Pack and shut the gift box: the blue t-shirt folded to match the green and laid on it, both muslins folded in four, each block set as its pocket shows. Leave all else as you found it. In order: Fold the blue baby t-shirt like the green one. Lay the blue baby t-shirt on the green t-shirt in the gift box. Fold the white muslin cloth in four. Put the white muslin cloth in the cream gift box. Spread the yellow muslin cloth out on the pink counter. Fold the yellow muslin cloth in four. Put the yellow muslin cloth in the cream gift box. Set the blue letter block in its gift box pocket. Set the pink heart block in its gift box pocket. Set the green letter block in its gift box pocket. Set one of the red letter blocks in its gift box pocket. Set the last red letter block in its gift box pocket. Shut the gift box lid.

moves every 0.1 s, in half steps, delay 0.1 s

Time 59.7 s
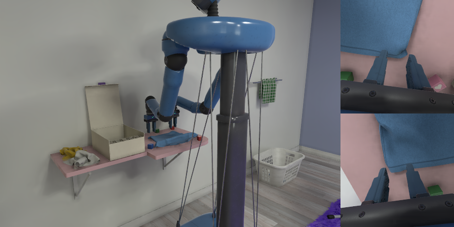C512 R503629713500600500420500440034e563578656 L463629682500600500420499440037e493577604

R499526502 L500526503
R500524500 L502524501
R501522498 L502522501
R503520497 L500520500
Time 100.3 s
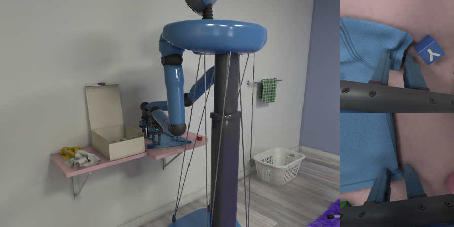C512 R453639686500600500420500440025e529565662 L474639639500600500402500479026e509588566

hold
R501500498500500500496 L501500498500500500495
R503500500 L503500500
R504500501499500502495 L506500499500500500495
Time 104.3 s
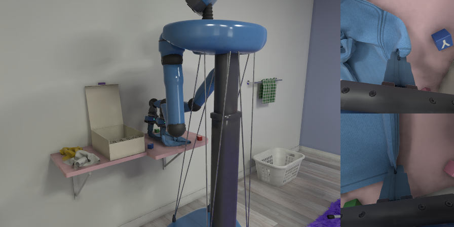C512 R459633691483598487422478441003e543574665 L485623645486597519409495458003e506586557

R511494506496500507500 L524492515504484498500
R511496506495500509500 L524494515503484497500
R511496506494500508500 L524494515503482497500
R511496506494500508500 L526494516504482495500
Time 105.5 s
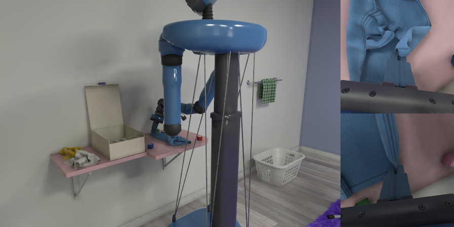C512 R465632695466591475428458445003e553579667 L500622656487598516431503427003e502589570

R507506504495500506500 L518514510494488492500
R506506502494500508500 L515516507494490492500
R506504502492500509500 L511520506494492492500
R506506502494500511500 L509522505492494491500
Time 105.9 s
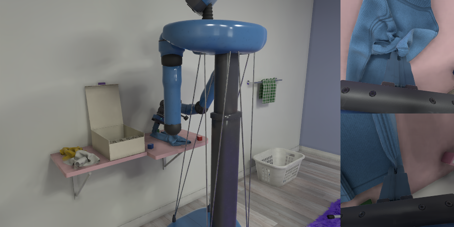C512 R466633697461587470430451447003e555579667 L503626658492599510438503421003e502589575

R504508501495500509500 L510524503490494490500
R504508501494500508500 L509524505489494491500
R504508501495500506500 L507522504491496492500
R503506500496500505500 L506518502494496495500
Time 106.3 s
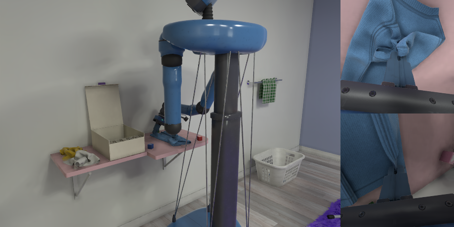C512 R467635697456583467434445450003e557580668 L505631659498600502442501419003e503589579

R501502498497500503500
R501500498
L503500497500500500500
hold
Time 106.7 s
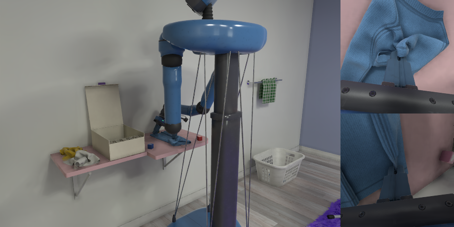C512 R467636697455582465435443450003e557580668 L505633660500600500443500418003e503589580

hold
hold
L500502500
hold
hold
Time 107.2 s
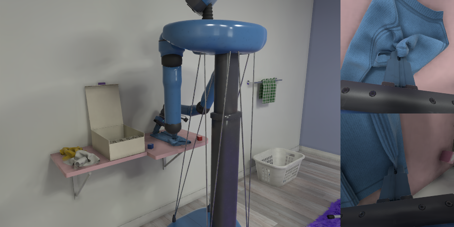C512 R467636697455582465435443450003e557580668 L505633660500600500443500418003e503589580

hold
L503500500500492500500
L504500501500484500500
L503500503502478501500
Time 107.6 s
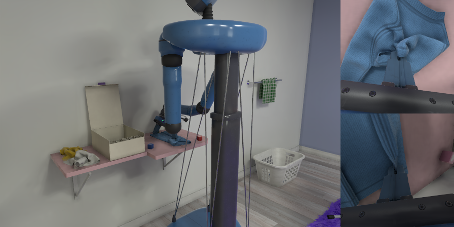C512 R467636697455582465435443450003e557580668 L506633660500600500448500415003e503589580

L503502503503474503500
L506502502502470501500
L506500502503470500500
L505500504503474500500
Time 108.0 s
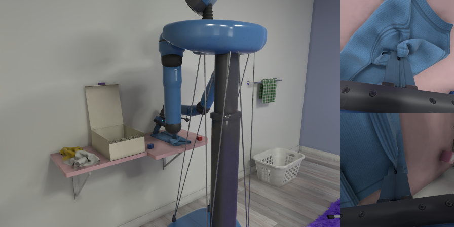C512 R467636697455582465435443450003e557580668 L506633661499600502467501406003e503589580

L505502504502476501500
L506502505502482501500
R503500500499500502510 L506500505502488501510
R503498500499500502505 L505500504502494501505
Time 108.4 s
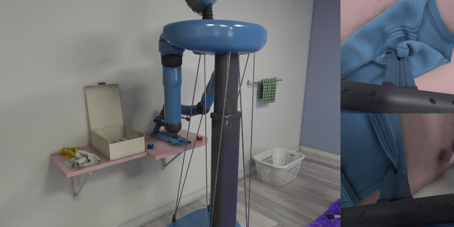C512 R467636697454582465435443451003e557580668 L507634662498600503480502402003e503589581

R504498498500500500510 L505502504500498500510
R504496498 L505502504
R504496501500500500516 L506502502500500500513
R507494504 L506502502
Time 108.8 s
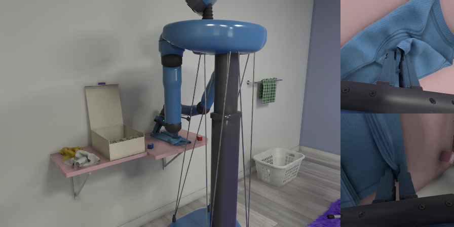C512 R467635698455582465435443451019e558580668 L508634663498600503481502402020e503589582

R507494504500500500507 L506502505500500500506
R509494502 L506500505
R509492502 L506500505
R510492503501500498500 L506498505502502501500
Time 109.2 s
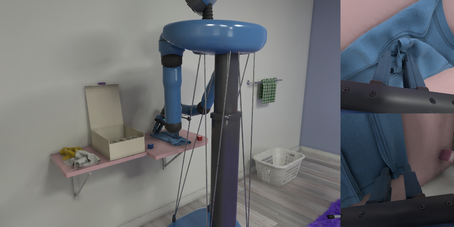C512 R469634699455582465435443451026e559580668 L509634665498600502481502402026e503589584

R511490506 L506496508502502501503
R513490506504500495500 L508492509502504501500
R515488507505502494504 L508490509502506501500
R516486508506500492500 L506488508503508503500
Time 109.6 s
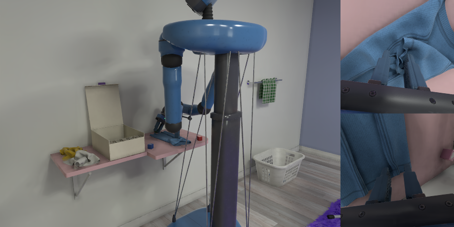C512 R471631701457584467433446450026e559581668 L510633667497600504478503402029e504589586

R519486508508498491500 L503486505505510504500
R519482508509498492500 L497482503505512504500
R522480511512496492500 L492476501505514507500
R525476513515494491500 L486470499506518508500
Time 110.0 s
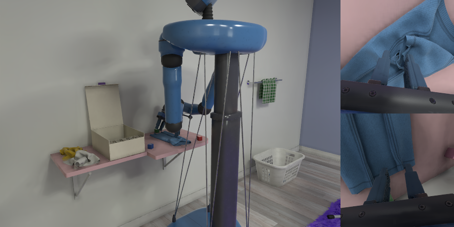C512 R476628703463589473430454445030e560581667 L510629668494600507469505405029e504589585

R528474513518490491500 L480466496507522511500
R531472513519488490500 L475466495507524511500
R531474513519488490500 L473466496505524509500
R527478512519488490500 L470474496504526508500
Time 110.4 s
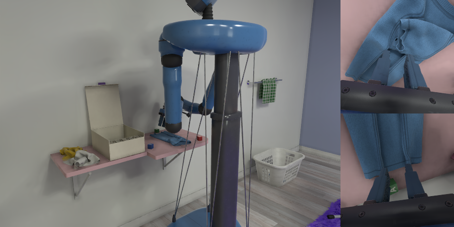C512 R482622706471594483432467434030e561582666 L504621667489598514452507412029e503589583

R525484510516486490500 L467482499502526507500
R522490511515484491500 L465490502501526506500
R521494509512484492500 L461494504499526504500
R521494506512484492500 L455498507496528502500
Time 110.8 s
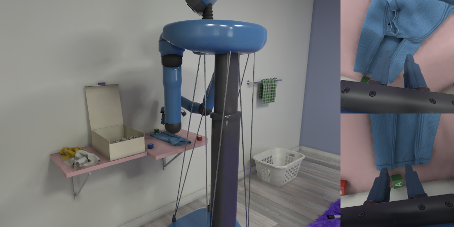C512 R487619709479597491439480424030e561582665 L496618668488598517435505424029e503589582

R521494506512482492500 L450498511496530502500
R522496505510478490500 L443498513495532503500
R521496506509478492500 L440498516493532502500
R519496505509478492500 L440498516493532502500
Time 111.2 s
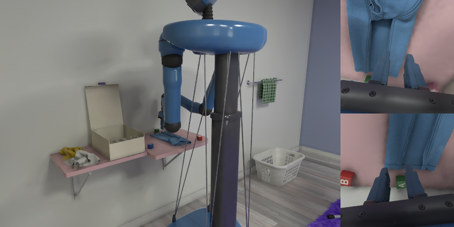C512 R491618710486599496451490414030e561582665 L484618671491599515419502441029e501589588

R519498505509478492500 L438498516493532502500
R517498504511478493500 L439498517493532502500
R516498503509478492500 L442498517492530504500
R514498501508480494500 L447498514493528502500
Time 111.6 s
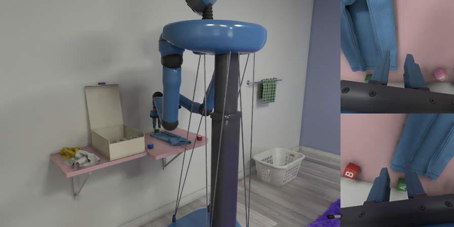C512 R495618712492600501466499406030e561583664 L470618675493599511407498462029e497587596

R513498503507482495500 L453498513495524503500
R512498502507486495500 L460498511496520502500
R510498500505488497500 L470498509496516502500
L485500503
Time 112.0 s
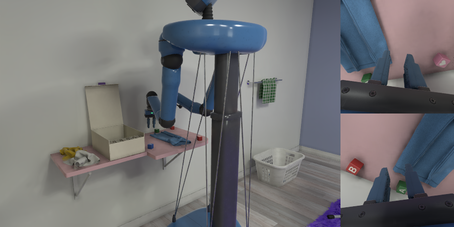C512 R497617712495600505477504403030e562583663 L461617678494599508403496478029e493585602

hold
hold
hold
hold
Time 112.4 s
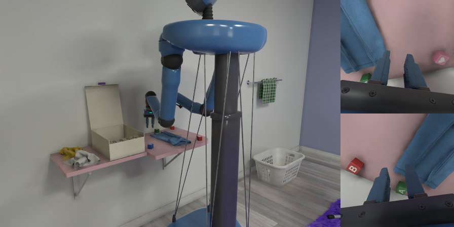C512 R497617712495600505478504403030e562583663 L461617678494599508402495478029e493585602

B496500500
B484500499
B470501499
B464501499
L514488480 B469501499
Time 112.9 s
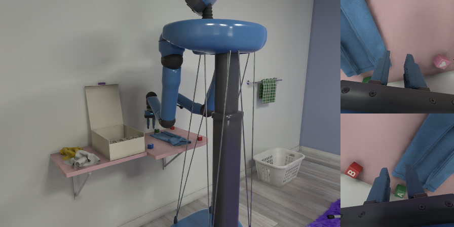C512 R501619707496600504477503403030e570584653 L465619673494600507402496479029e500586592

R513490485 B483500499
hold
hold
hold
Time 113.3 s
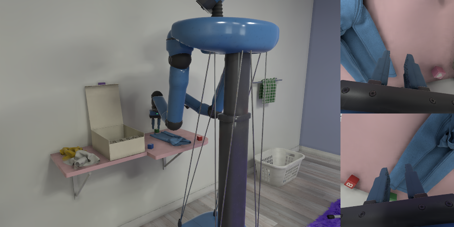C512 R508616698495600506477505403030e573584649 L471616664493599509402495479029e504586588

hold
hold
hold
hold
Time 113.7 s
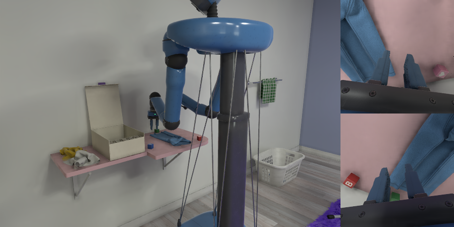C512 R507617701495600505477504403030e573584649 L470617666494599508402495479029e503586589

hold
hold
R496504505500494500500 L496504507498508499500 B500500500
R495502503500488500500 L500502510500514500500
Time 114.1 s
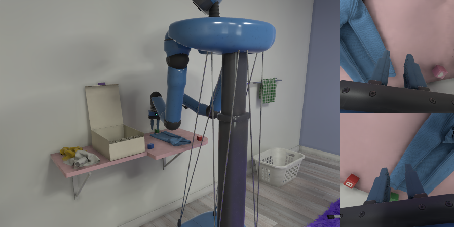C512 R507617701495600505478504403030e573584650 L470618667494600508402496480029e503586589

R492504504498486499500 L500504513499520502500
R489506507500482497500 L498506519497524500503
R484508513501480498500 L493508525497526500500
R480508515498478499500 L493508528498528499500
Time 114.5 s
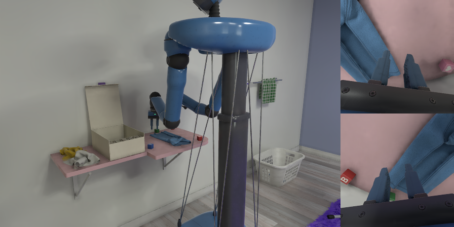C512 R505618702496600504490504401030e570582652 L469618670495600507400495496029e501584593

R480508515498476499500 L493508528498532499500
R483506514498476499500 L493506528497534500500
R484508513500474497500 L494506529497534500500
R481508513501474498500 L493508531497534500500
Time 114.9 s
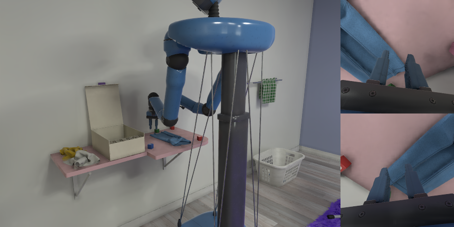C512 R500620706497600502508502400030e565579656 L467620677497600506402496520032e499582600

R479508514500474500500 L493510531496536499500
R480510515498472499500 L493510531496536499500
R480510515500474497500 L493508531497534500500
R481510513500474497500 L493508528497534500500
